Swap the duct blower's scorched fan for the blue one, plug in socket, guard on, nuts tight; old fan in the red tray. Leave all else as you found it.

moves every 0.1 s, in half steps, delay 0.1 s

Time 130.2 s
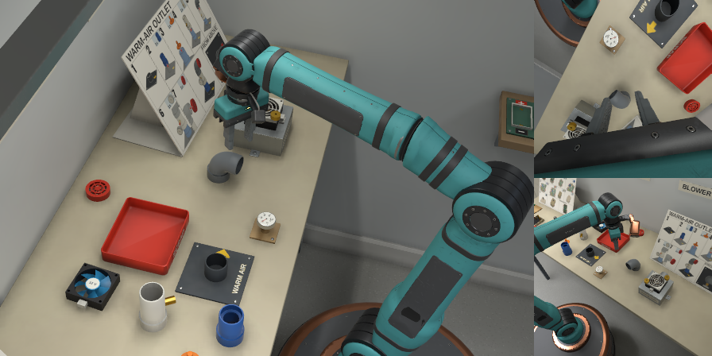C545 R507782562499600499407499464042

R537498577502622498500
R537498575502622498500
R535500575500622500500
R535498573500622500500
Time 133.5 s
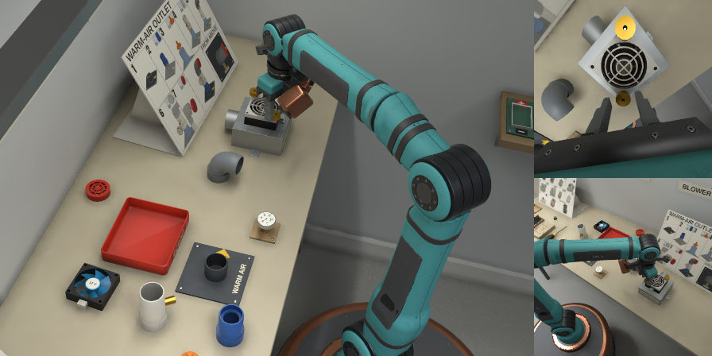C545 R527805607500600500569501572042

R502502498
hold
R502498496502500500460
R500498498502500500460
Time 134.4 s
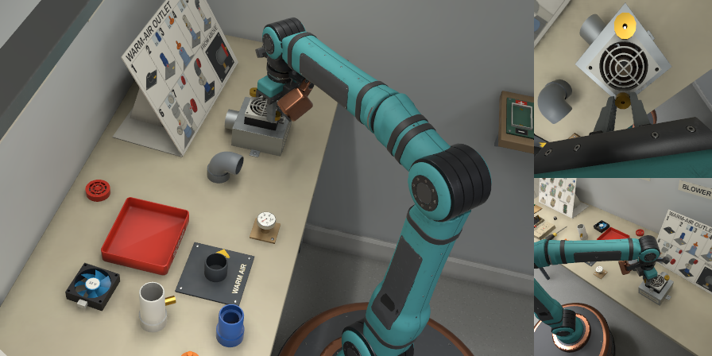C545 R527806607500600500569500572025

R500498498500410500500
R500498498500374500500
R500498496500366500500
R500498496500366500500
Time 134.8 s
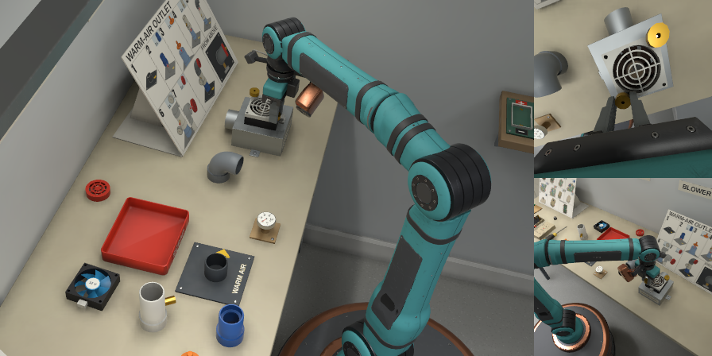C545 R527806607500600500506500600025

R500498496500364500500
R500498496500364500500
R500498496500364500500
R500498496500366500500
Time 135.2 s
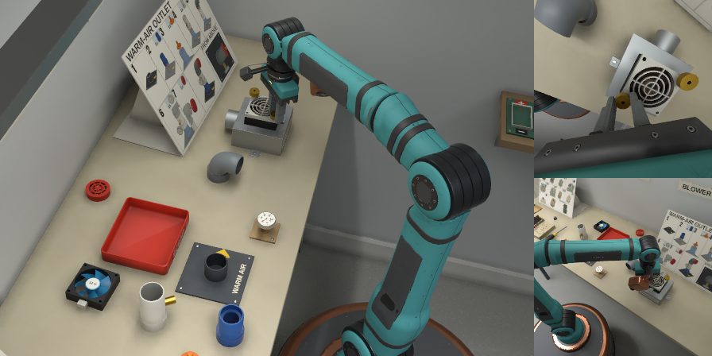C545 R527806607500600500432500573025

R500498496500364500500
R500498496500364500500
R500498496500364500500
R500498496500366500500
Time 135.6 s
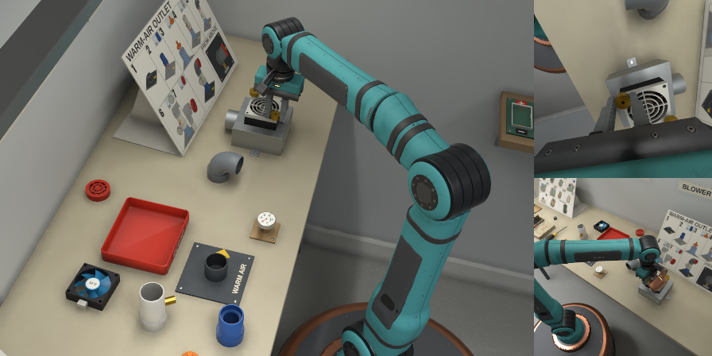C545 R527806607500600500401500511025

R500498496500366500500
R500498496500364500500
R502498496500364500500
R502498496500364500500
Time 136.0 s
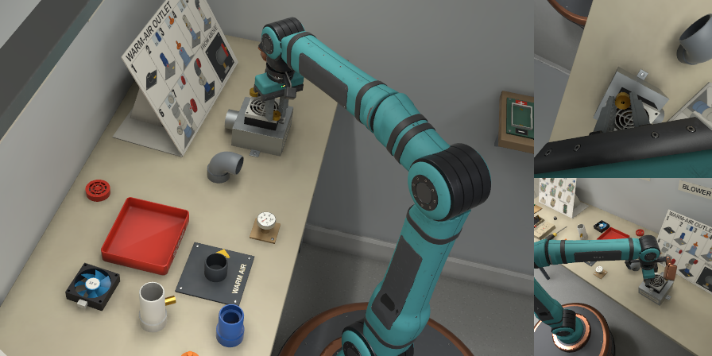C545 R527806607500600500423500436025

R502498496500364500500
R502498496500364500500
R502498496500364500500
R502498496500366500500
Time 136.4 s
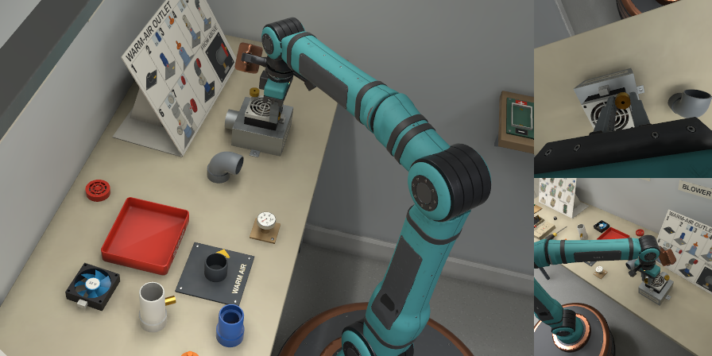C545 R527806607500600500494500400025

R502498496500366500500
R502498496500366500500
R502498496500364500500
R502498496500364500500
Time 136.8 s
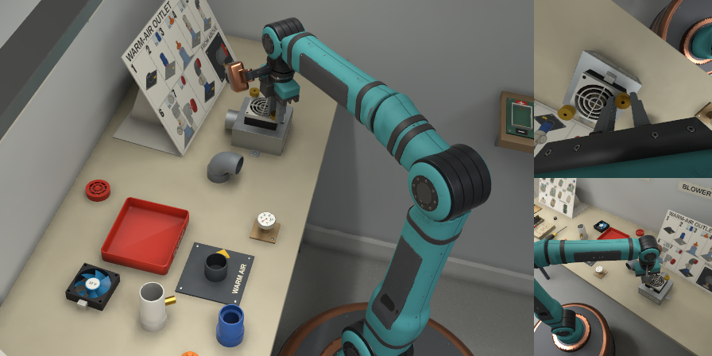C545 R527806607500600500575500434025

R502498496500366500500
R502498496500366500500
R502498498500366500500
R502498498500406500500
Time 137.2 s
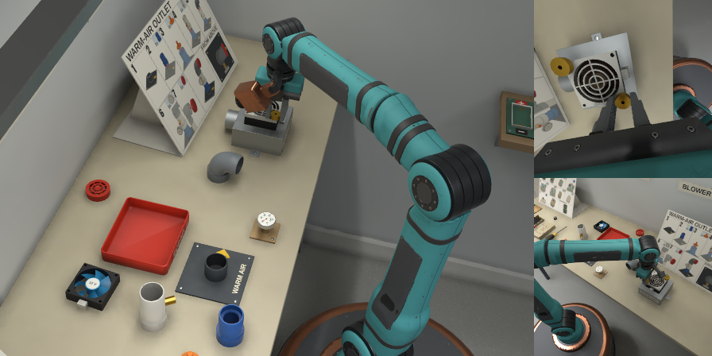C545 R527805607500600500600500508025

R502498498500490500500
R500498498500572500510
R500498498500620500509
R500498498500634500500
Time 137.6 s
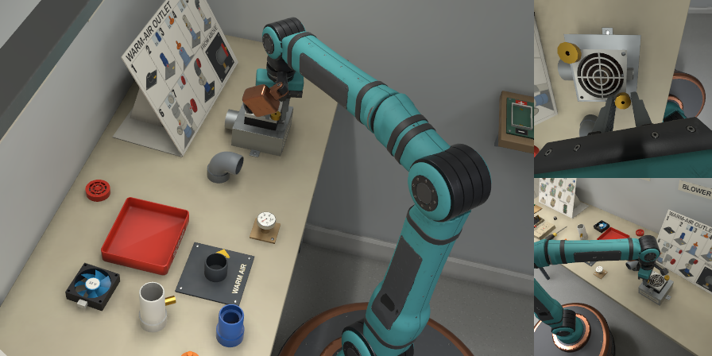C545 R527806607500600500596500471034

R502496498500636500500
R502496496500634500500
R502496496500634500500
R502498496500634500500
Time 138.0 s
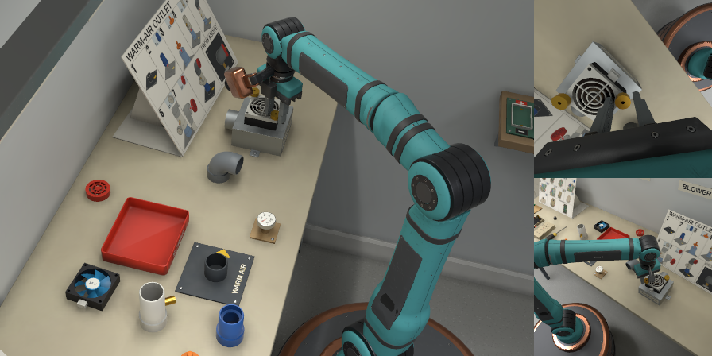C545 R527805607500600499545499411034

R502498498502634500500
R500498498502634500500
R500498498502634500500
R500498498500634500500
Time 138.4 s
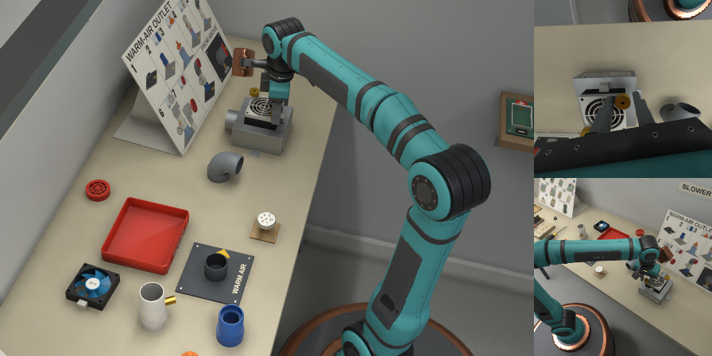C545 R527805607500600500476500403034

R502498498500634500500
R502496498500634500500
R502496498502634500500
R500496498502634500500
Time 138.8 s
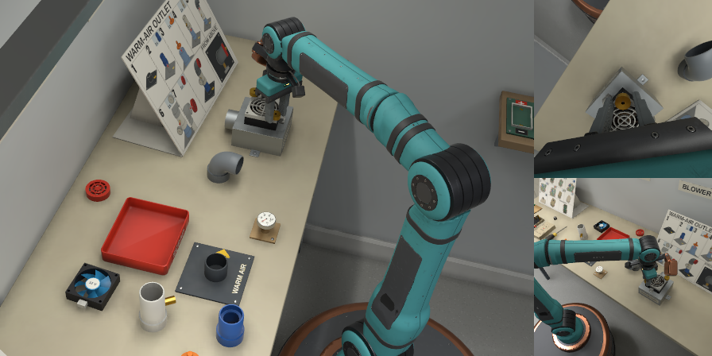C545 R527805607500600500413499450034

R500498498500634500500
R500498496500634500500
R502498496500634500500
R502498496500634498500
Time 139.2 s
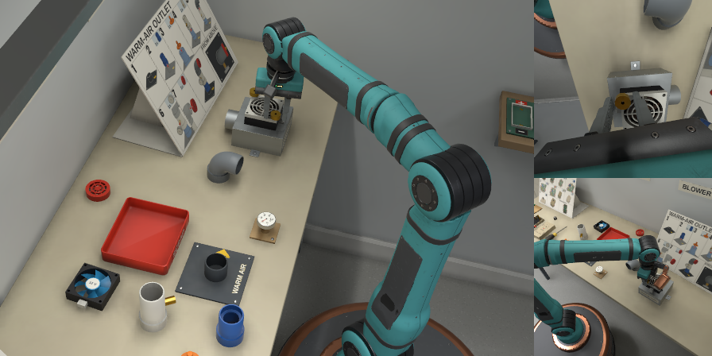C545 R527805607499600500407499538034

R502498498500634500500
R500498498498632500500
R500498498500632500500
R502496498498634500500
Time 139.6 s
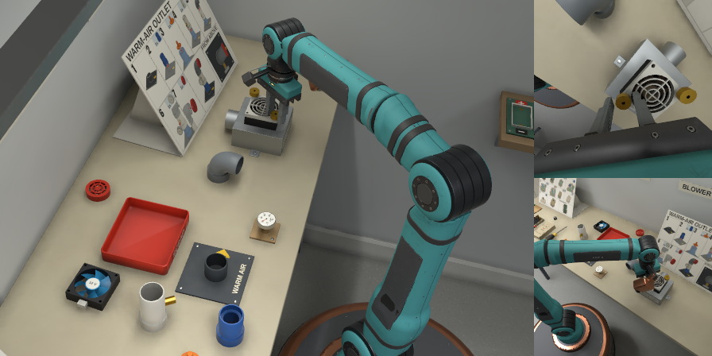C545 R527806607500600500463500593034

R502498498500634500500
R502496498500634500500
R500498498500634500500
R500498498500628500466
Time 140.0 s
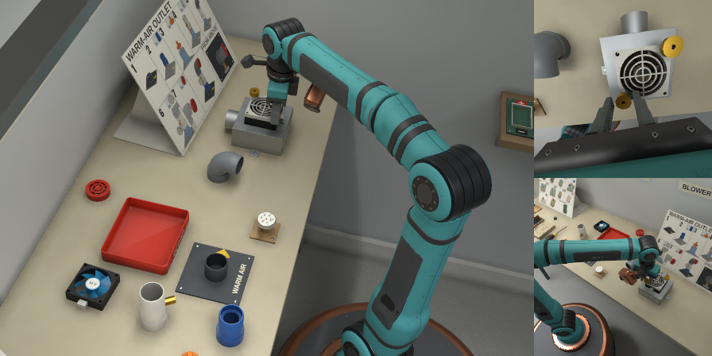C545 R527805607500600500532500595034

R502498498500562500500
R502498498500474500500
R502496496498400502500
R502496496498370500500
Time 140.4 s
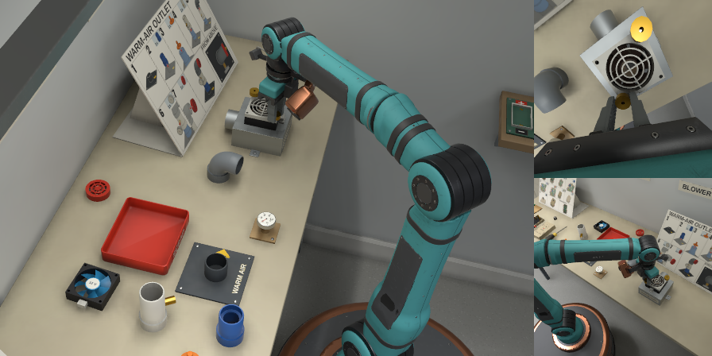C545 R527805607500600500539500592025

R502496496500364500500
R502496496500364500500
R502496496500366500500
R502498496500366500500
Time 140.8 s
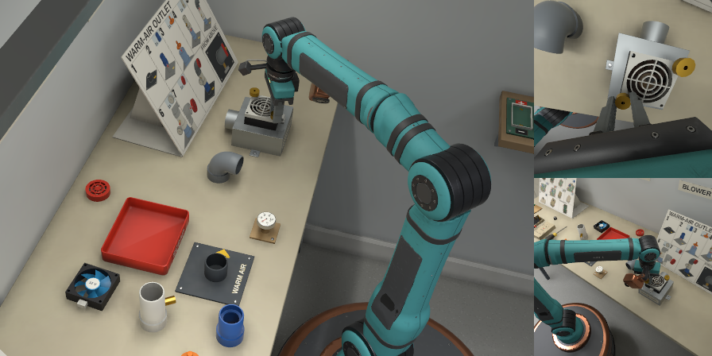C545 R527805607500600500451500587025

R502498496500366500500
R502498496500364500500
R502498496500364500500
R502498496500364500500
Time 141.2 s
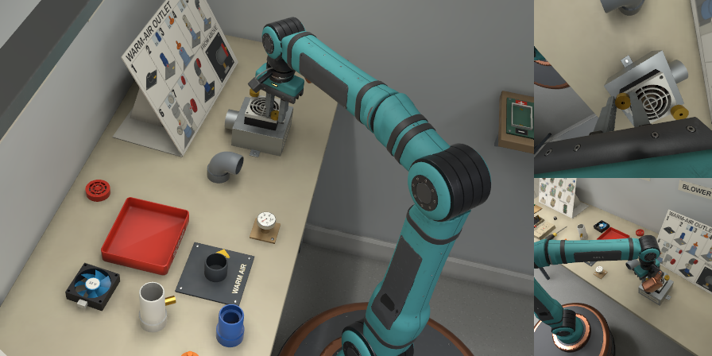C545 R527805607500600500406500534025

R502498496500366500500
R500498496500366500500
R500498496500366500500
R500498496500364500500
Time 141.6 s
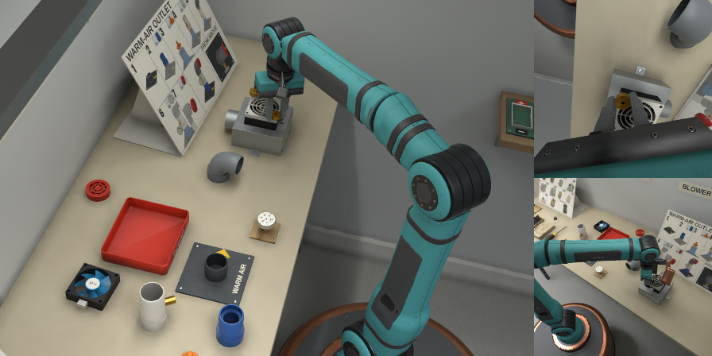C545 R527805607500600500410500456025

R500498496500364500500
R500498496500364500500
R500498496500366500500
R500498496500366500500
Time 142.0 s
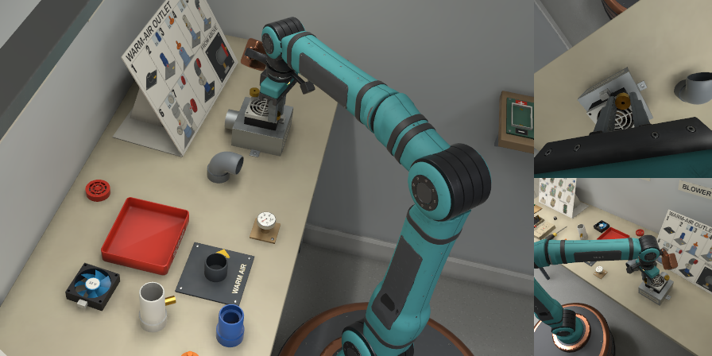C545 R527805607500600500479500402025

R500498496500366502500
R500498496500364502500
R500498496500364500500
R500498496500364500500
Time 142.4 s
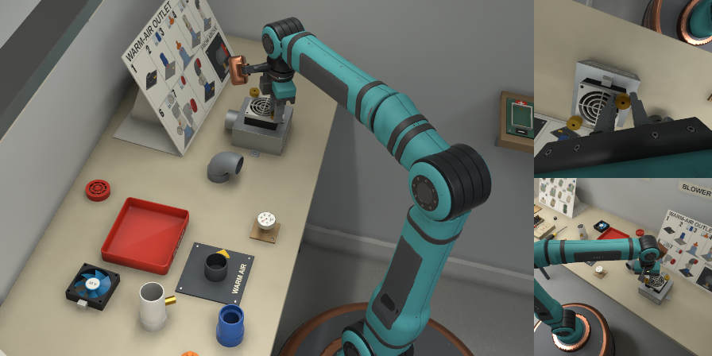C545 R527805607500600500557500418025

R500498496500366500500
R500496496498366500500
R500496496498366500500
R500498496498364500500
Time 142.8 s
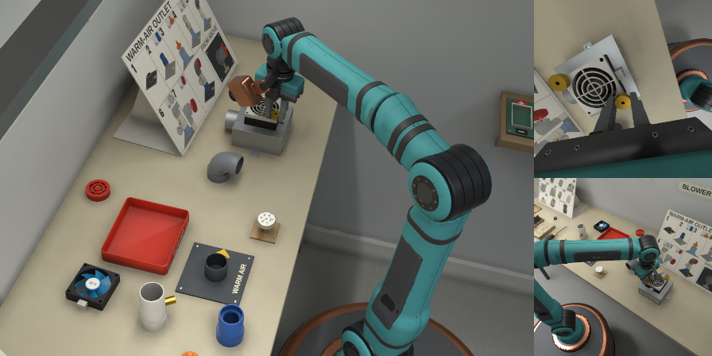C545 R527805607500600501599500484025

R500498496498378500500
R500498496500418500500
hold
hold
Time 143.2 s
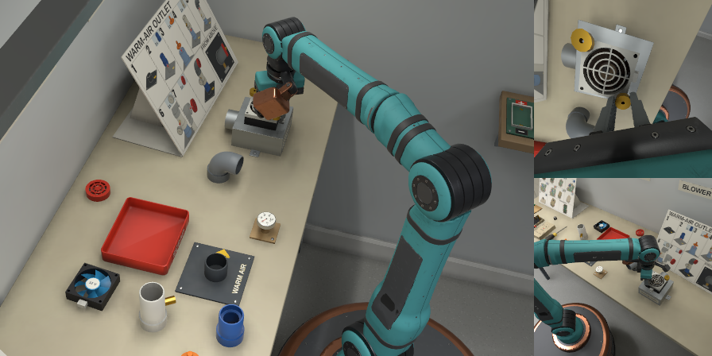C545 R527805607500600500596500529025

R502498496500498500500
hold
hold
R500498496500544500510
R500498496500590500509
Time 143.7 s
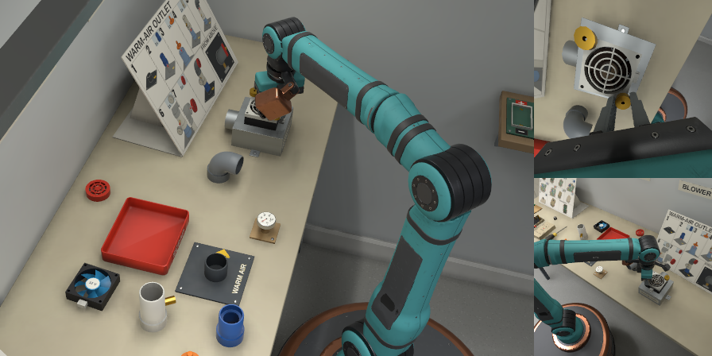C545 R527805607500600500598500518035

R500498496500626500500
R502498498500634500500
R502496498500634500500
R502496498500634502500
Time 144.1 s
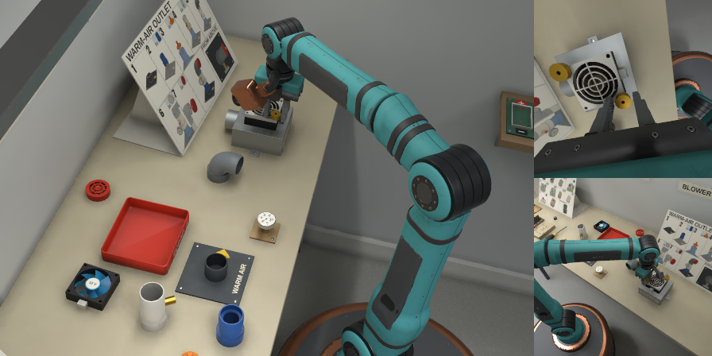C545 R527805607500600500587500451034

R502496498500634502500
R502498498500634502500
R502498498500634500500
R500498498500634500500
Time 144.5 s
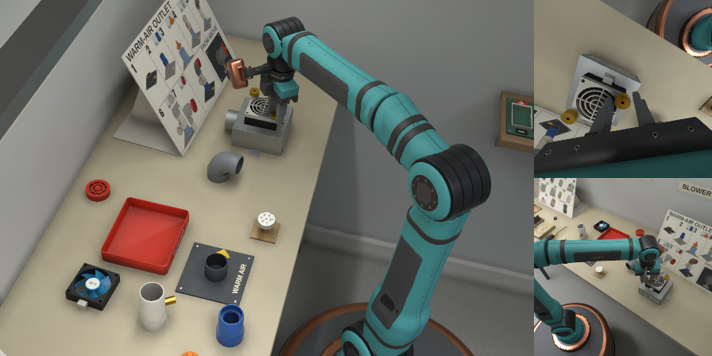C545 R527805607500600500524500403034

R500498498500634500500
R500498496502634500500
R502498496502634500500
R502496496500634500500
